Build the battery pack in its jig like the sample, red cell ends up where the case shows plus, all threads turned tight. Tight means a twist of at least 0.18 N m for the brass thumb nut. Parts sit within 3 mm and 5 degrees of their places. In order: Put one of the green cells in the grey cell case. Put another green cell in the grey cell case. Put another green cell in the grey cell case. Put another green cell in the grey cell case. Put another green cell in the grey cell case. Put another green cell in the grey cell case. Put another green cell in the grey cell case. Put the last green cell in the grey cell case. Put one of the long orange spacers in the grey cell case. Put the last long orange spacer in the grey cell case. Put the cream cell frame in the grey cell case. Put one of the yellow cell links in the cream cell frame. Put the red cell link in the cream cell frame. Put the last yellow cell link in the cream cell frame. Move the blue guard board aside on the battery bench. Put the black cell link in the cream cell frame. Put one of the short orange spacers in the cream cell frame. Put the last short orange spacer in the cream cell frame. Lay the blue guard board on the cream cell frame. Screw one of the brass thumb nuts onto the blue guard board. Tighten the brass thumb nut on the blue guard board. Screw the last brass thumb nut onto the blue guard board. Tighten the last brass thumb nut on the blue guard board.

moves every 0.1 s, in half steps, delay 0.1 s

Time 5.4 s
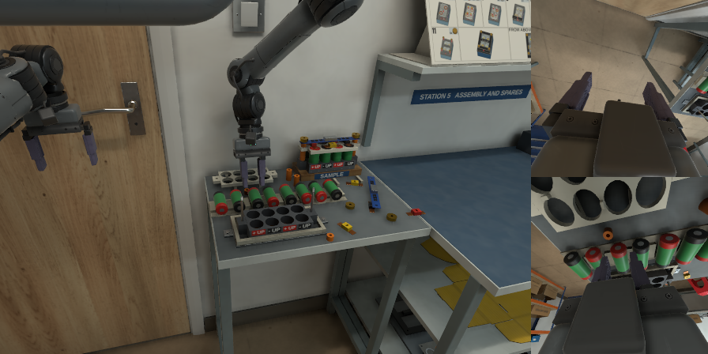C530 R498619438507596473597500525036e535502424 L395589407500600500595500532094e402553318

R499530498
R500526500
R501518502
R502510499
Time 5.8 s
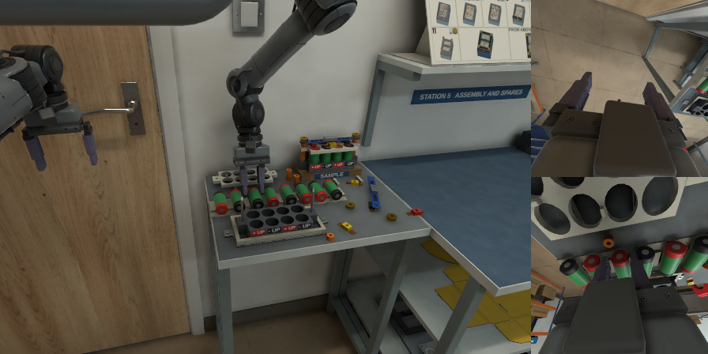C530 R498625438507596473597500526036e532506423 L395589407500600500595500532094e402553318

hold
R500500500
R499500503500500500463
hold
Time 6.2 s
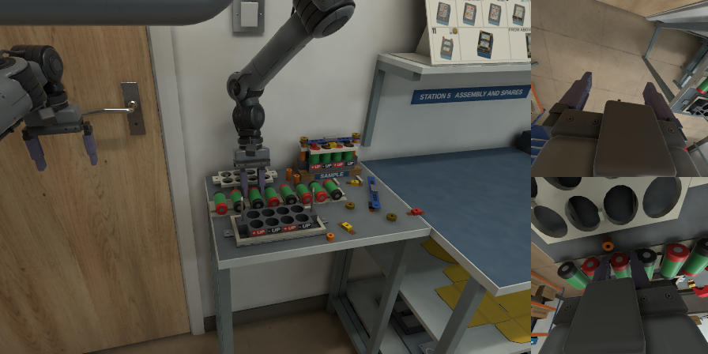C530 R498626438507596473597500526036e531506423 L395589407500600500595500532094e402553318

R500500500
hold
hold
hold
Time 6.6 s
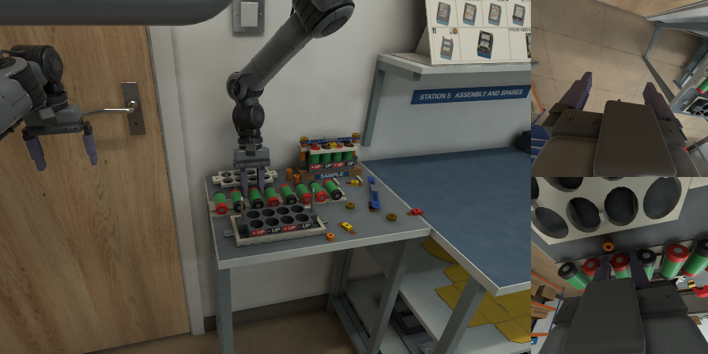C530 R498626438507596473597500526031e531506423 L395589407500600500595500532094e402553318

hold
hold
R501482497505498503500e521480506
R502466493512494504500e550468504
R503458484525490511500e592474486
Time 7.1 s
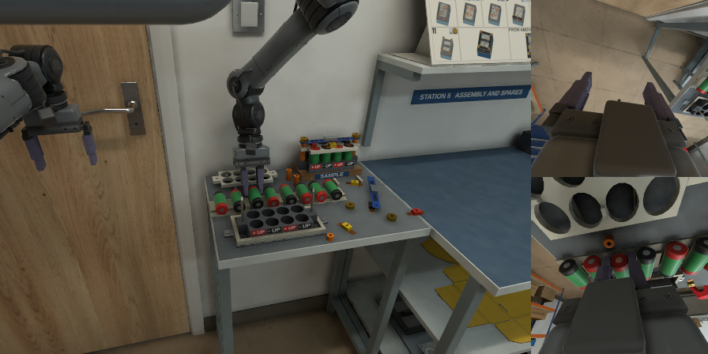C530 R498622437506597478596500528031e537502423 L395589407500600500595500532094e402553318

R502452476536484518500
R505448471545480521500
R500446470551478525500
R497450465549478528500
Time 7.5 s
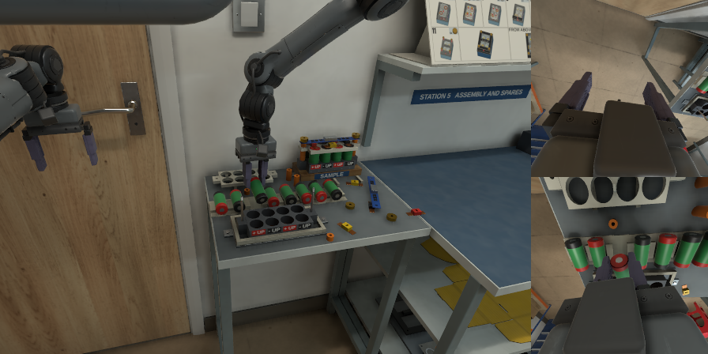C530 R498611432492599511591503542031e563495415 L395589407500600500595500532094e402553318

R498458463548480528500
R497466465543480528500e583496421
R497472467541482526500e568510420
R500476468539482527500e551518426
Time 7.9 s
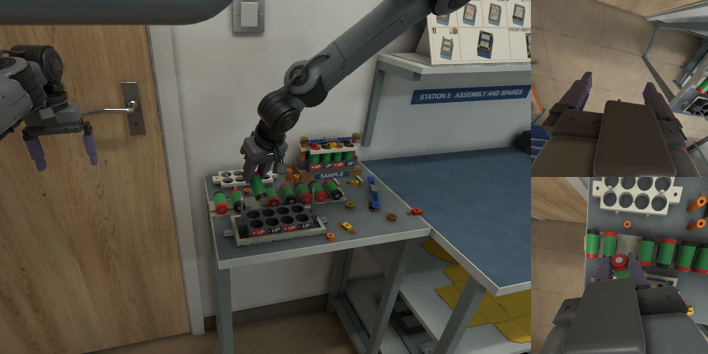C530 R498603424469586540583504556031e581494398 L395589407500600500595500532094e402553318

R502482468542480530500e531526441
R499486466543480534500e511536458
R500492462544480538500
R499496458545478540500
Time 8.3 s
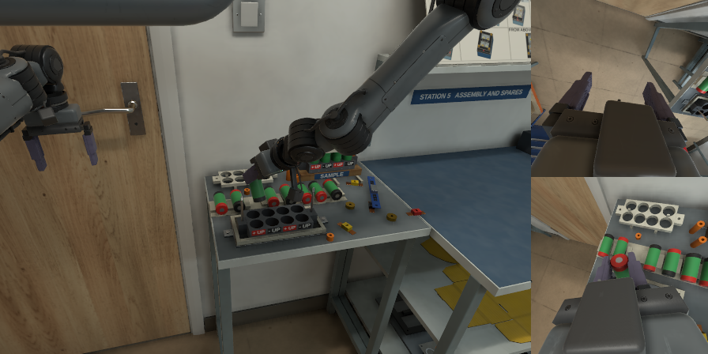C530 R498599417444560557573504568031e585501388 L395589407500600500595500532094e402553318

R499500458542478536500
R499504460536480530500
R500514475524488519500
R498520488510496509500
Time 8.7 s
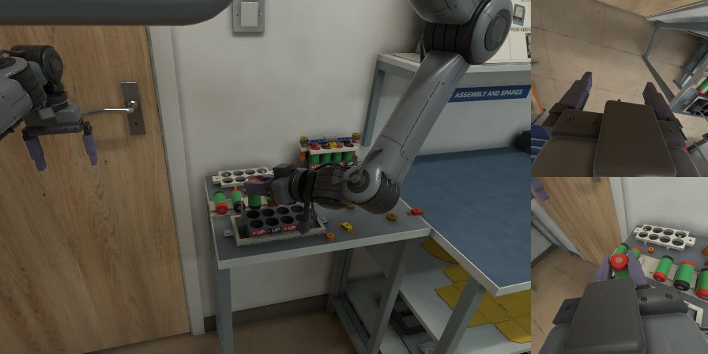C530 R498601409425530560562500578031e580514383 L395589406500600500595500532094e402553318

R497512497503498503500
R500504500
R503500501500500500500
hold
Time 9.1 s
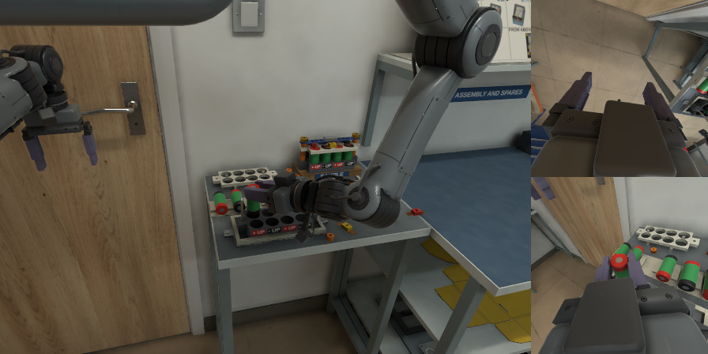C530 R498602409425528559562500579031e579517382 L395589407500600500595500532094e402553318

R500502500
R499510498
R499518498
R500526500
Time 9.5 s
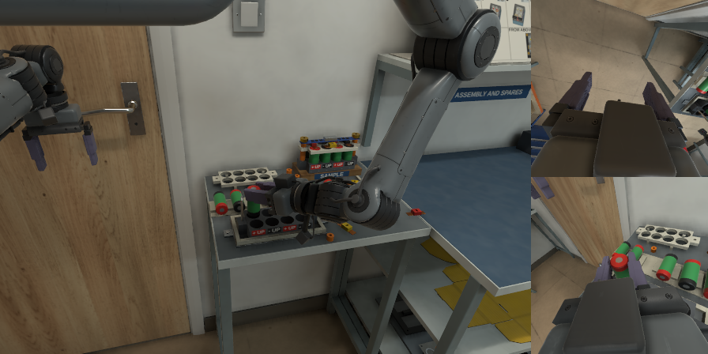C530 R498605408424528559562500579031e578518382 L395589407500600500595500532094e402553318

R500530500
R500528500e480522498
R500522500
R500512500
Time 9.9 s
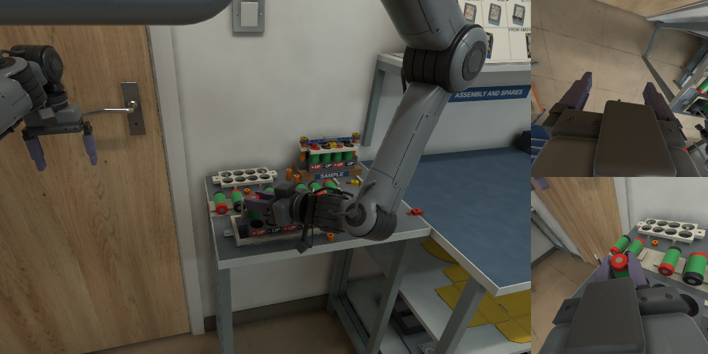C530 R498611408424528559562500579031e574523381 L395589407500600500595500532094e402553318

hold
hold
R502502499500500500510
R502502499500500500506
hold
